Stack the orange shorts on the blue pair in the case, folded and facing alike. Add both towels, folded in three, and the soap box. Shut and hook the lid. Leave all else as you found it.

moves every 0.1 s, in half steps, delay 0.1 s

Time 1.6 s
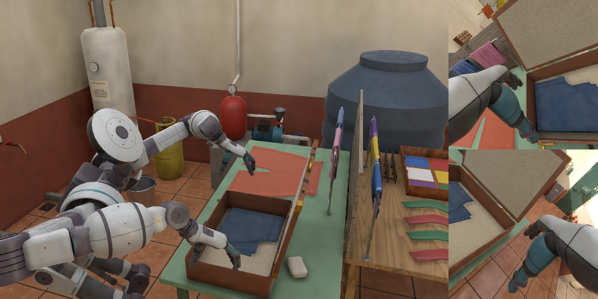C525 R485713489501600500600499502119t521486652i530630654m506630655e359651429 L507705626500600500400500499119t522514652i530370654m506370654e447686731

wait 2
B500502500
B501504499
B501505499
B501507498
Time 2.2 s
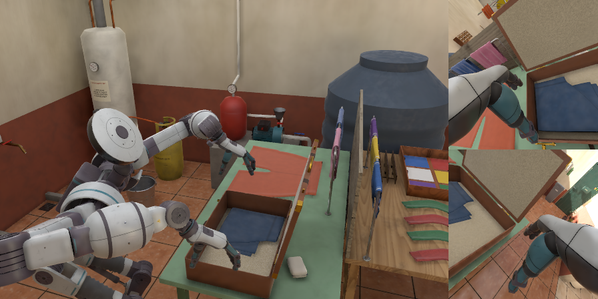C525 R485713490501600500600499502119t521486652i530630654m506630655e359651429 L507705627500600500400500499119t522514652i530370654m506370654e447686731

B501509498
B502511497
B502512497
B503513497
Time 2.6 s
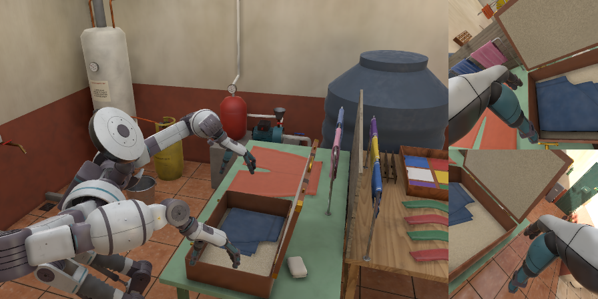C525 R484713493501600500600499501119t521486652i530630654m506630655e359651434 L508705630500600500400500500119t522514652i530370654m506370654e449686735

B503515497
B503517496
B503519495
B503521495
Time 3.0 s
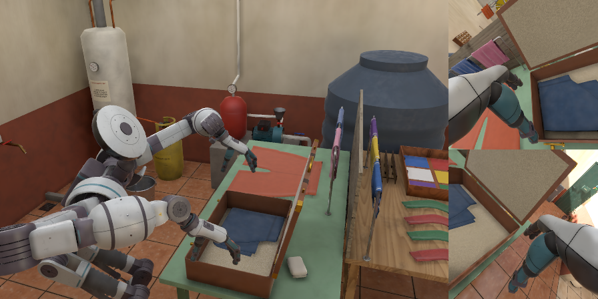C525 R485714498501600500600499500119t521486652i530630654m506630655e358651439 L510705634500600500400500500119t522514652i530370654m506370654e451686739

B504522495
B504523495
B504525494
B504526494
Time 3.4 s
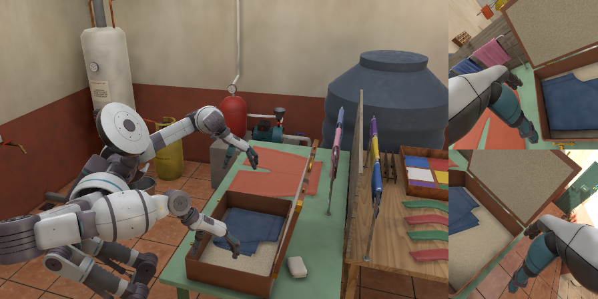C525 R485714506501600500600499499119t521486652i530630654m506630655e357651450 L512705642500600500400500502119t522514652i530370654m506370654e456686749

B505528494
B505529493
B506530493
B506531493
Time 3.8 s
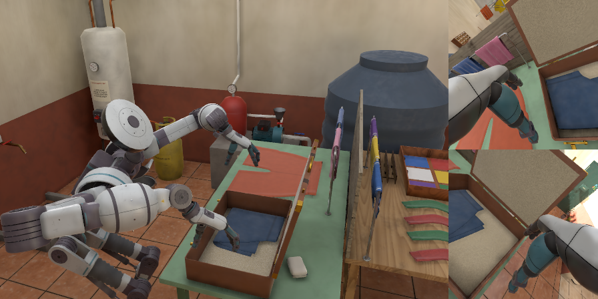C525 R485713515501600500600499497119t521486652i530630654m506630655e357651462 L515705651500600500400500504119t522514652i530370654m506370654e461686759

B506533493
B506534492
B506535491
B506536491
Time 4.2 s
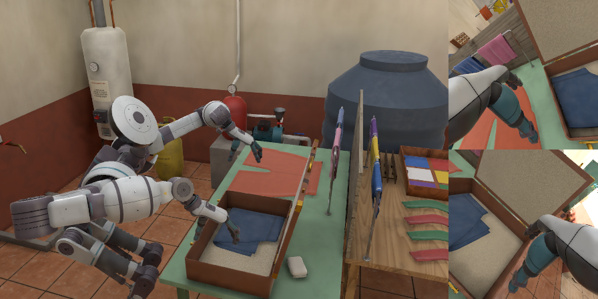C525 R485713525501600500600499495119t521486652i530630654m506630655e356651472 L518705660500600500400500506119t522514652i530370654m506370654e465686767

B506537491
B507537492
B507538491
B507539491
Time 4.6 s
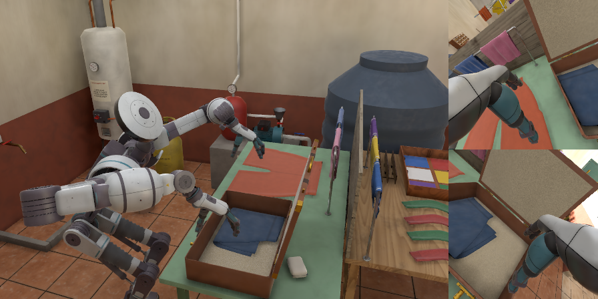C525 R486713536501600500600499492119t521486652i530630654m506630655e356651487 L522705670500600500400500509119t522514652i530370654m506370654e472686779

B507540490
B507541491
B507541490
B507542490
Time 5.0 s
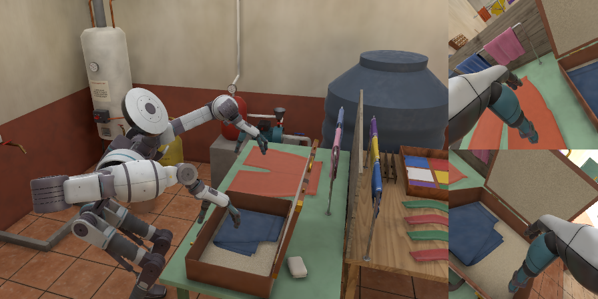C525 R487713549501600500599499489119t521486652i530630654m506630655e356651503 L527705682500600500401500511119t522514652i530370654m506370654e480686792

B507542490
B508542491
B508543490
B508543490
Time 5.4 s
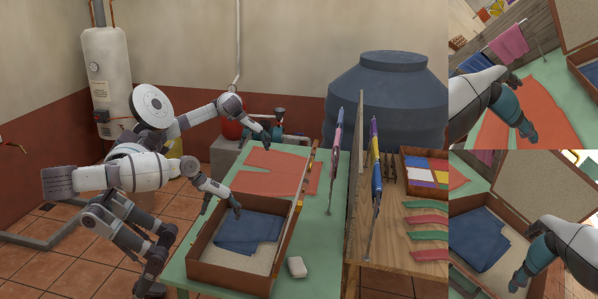C525 R489713563501600500599499487119t521486652i530630654m506630655e356651520 L532705695500600500401500514119t522514652i530370654m506370654e488686806

B507543490
B507543490
B508543490
B508543490
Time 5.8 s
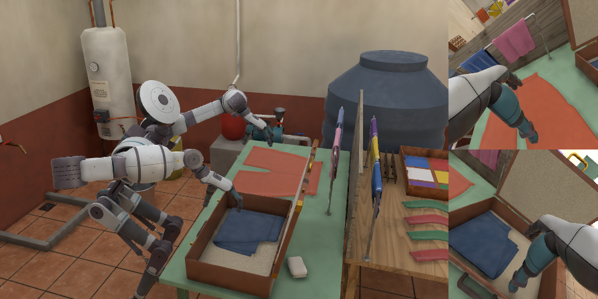C525 R491713576501600500599499484119t521486652i530630654m506630655e357651538 L538705707500600500401500517119t522514652i530370654m506370654e497686819

B508543490
B507542490
B507542490
B507542490
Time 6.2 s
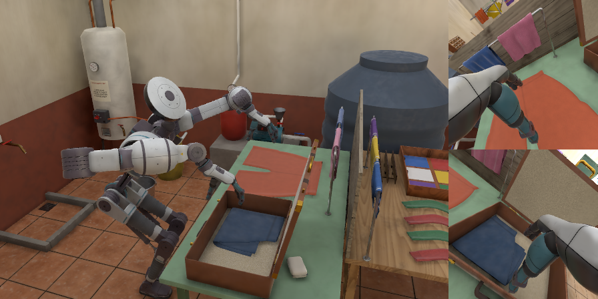C525 R494713590501600500598499481119t521486652i530630654m506630655e358651555 L545705719499600500402499520119t522514652i530370654m506370654e507686832

B508541490
B508541491
B507540491
B507540491
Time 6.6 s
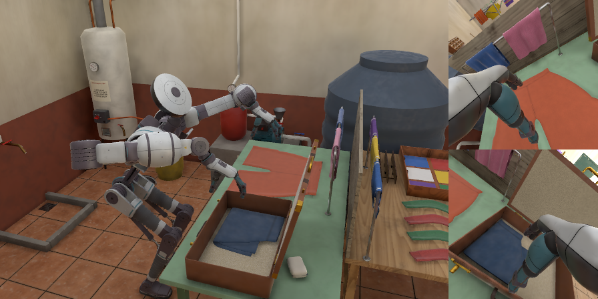C525 R497714603501600500598499478119t521486652i530630654m506630655e360651572 L551705730500600500403500523119t522514652i530370654m506370654e517686845

B507539491
B507538491
B506537491
B506536491
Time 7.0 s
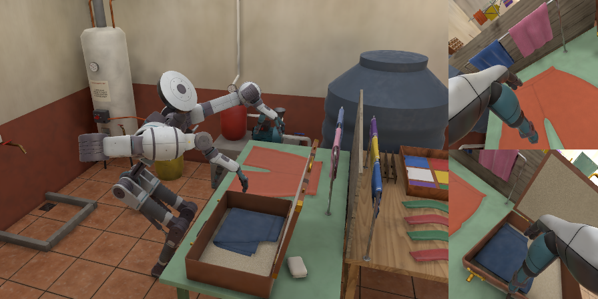C525 R499713615501600500597499476119t521486652i530630654m506630655e362651588 L557705741500600500403500525119t522514652i530370654m506370654e526686857

B506535492
B506534492
B506533492
B506532492
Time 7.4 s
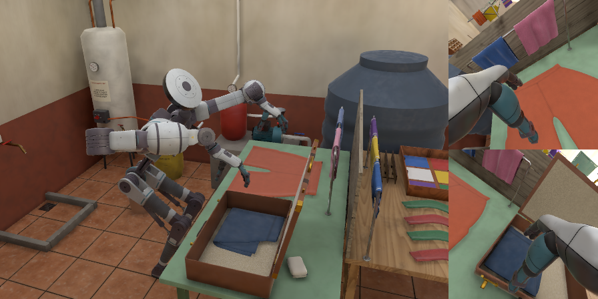C525 R503713627501600500596499473119t521486652i530630654m506630655e365651606 L564705751500600500404500528119t522514652i530370654m506370654e537686869

B505531493
B505530493
B505528494
B505527494
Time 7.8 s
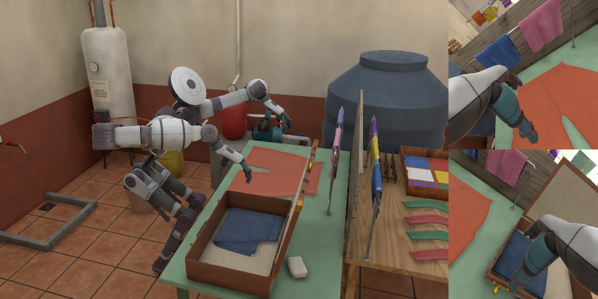C525 R505713635501600500596499471119t521486652i530630654m506630655e367651615 L568705759500600500404500530119t522514652i530370654m506370654e543686876

B504525494
B504524494
B504523495
B504521495
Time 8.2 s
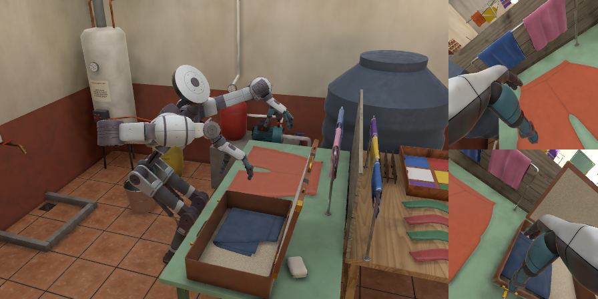C525 R507713643501600500595499470119t521486652i530630654m506630655e369651625 L573705765500600500405500531119t522514652i530370654m506370654e549686883

B503519495
B503518496
B503516497
B503514497
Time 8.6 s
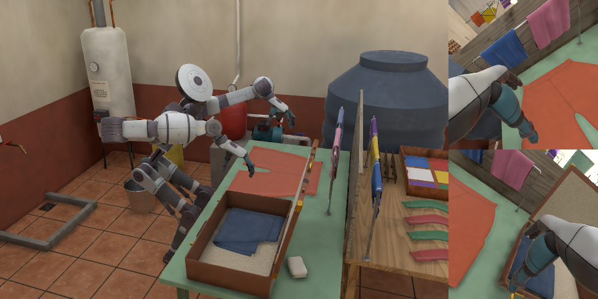C525 R510713649501600500595499468119t521486652i530630654m506630655e371651635 L577705771500600500405500532119t522514652i530370654m506370654e556686889

B502513497
B502512497
B501510498
B501507498
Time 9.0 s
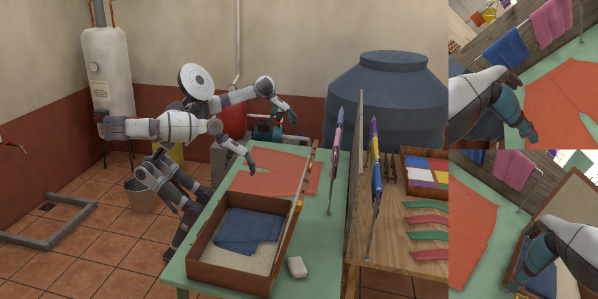C525 R511713653501600499595499468119t521486652i530630654m506630655e372651639 L579705774500600500406500533119t522514652i530370654m506370654e559686893

B501505499
B501504499
hold
hold
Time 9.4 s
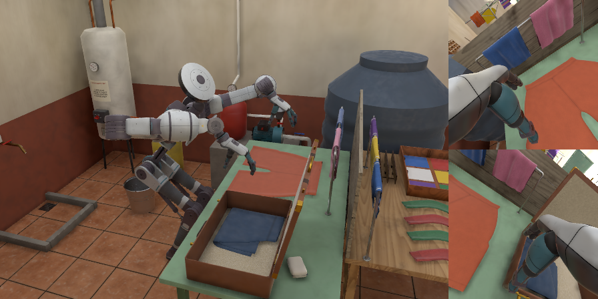C525 R511714654501600500594499467119t521486652i530630654m506630655e373651641 L580705775500600500406500533119t522514652i530370654m506370654e560686894

hold
hold
hold
hold
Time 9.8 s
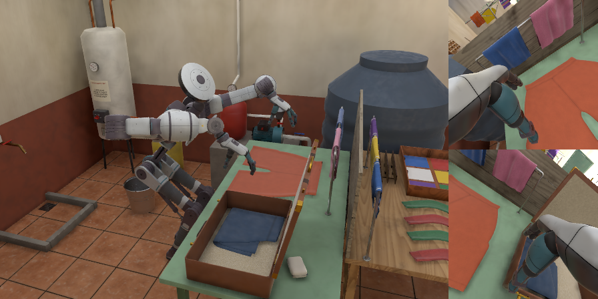C525 R511713654501600500594499467119t521486652i530630654m506630655e373651641 L580705775500600500406500533119t522514652i530370654m506370654e560686894

hold
B493498492
B479494475
B464490458
B456488448
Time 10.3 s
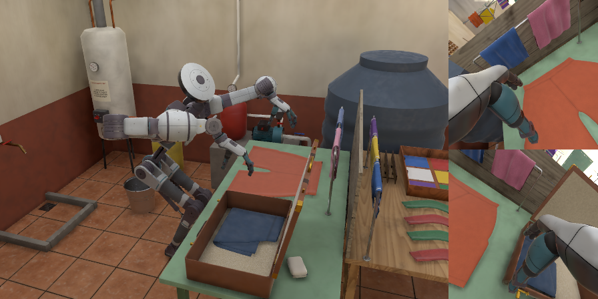C525 R506714652499600499594500465119t521486652i530630654m506630655e365651642 L578706771499600500407499536119t522514652i530370654m506370654e559687890

B457488451
B468491464
B486495483
hold
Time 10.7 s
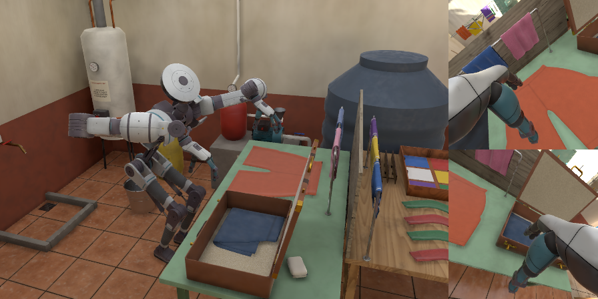C525 R462713642502600500588498452119t521486652i530630654m506630655e324652652 L550703749501600500413500549119t522514652i530370654m506370654e552686869

hold
hold
hold
hold
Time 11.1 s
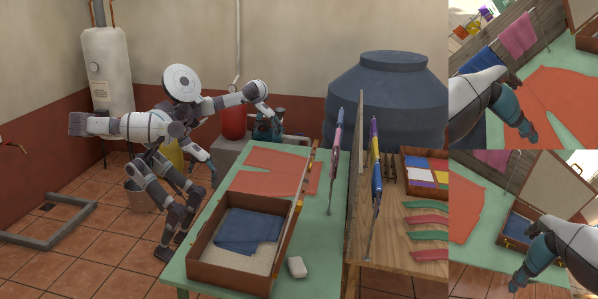C525 R466714642500600500588500452119t521486652i530630654m506630655e326651652 L553705749499600500413499549119t522514652i530370654m506370654e553686870

hold
hold
hold
hold
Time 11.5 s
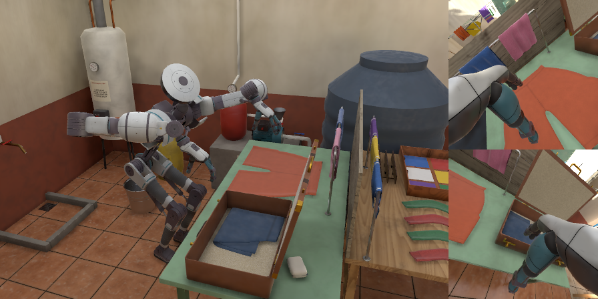C525 R465713642501600499588499452119t521486652i530630654m506630655e326651652 L552705749500600500413500549119t522514652i530370654m506370654e553686870

hold
Re499514494
Re499542480
Re499562471
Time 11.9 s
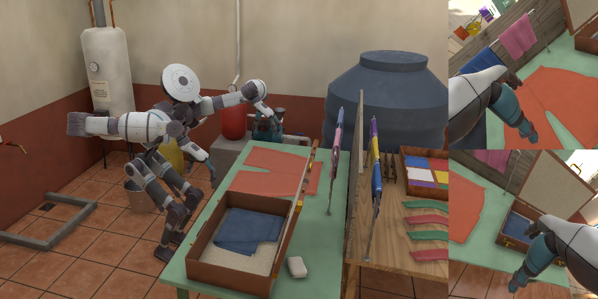C525 R464713642500600499588499452119t521486652i530630654m506630655e326652651 L552705749500600500413500549119t522514652i530370654m506370654e553686870

Re504568469
Re504570469
R501500502e508568471
Re511564474
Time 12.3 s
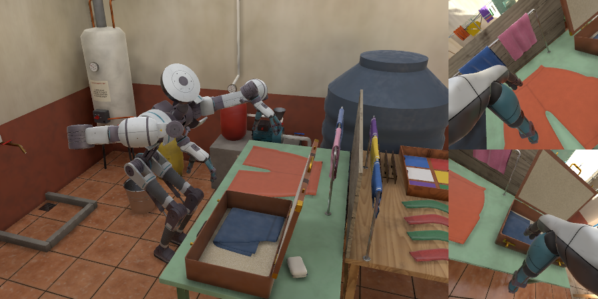C525 R465713642501600500588499452119t521486652i530630654m506630655e326666645 L552705749500600500413500549119t522514652i530370654m506370654e553686870

Re512564476
Re513562477
Re514560479
Re516550483
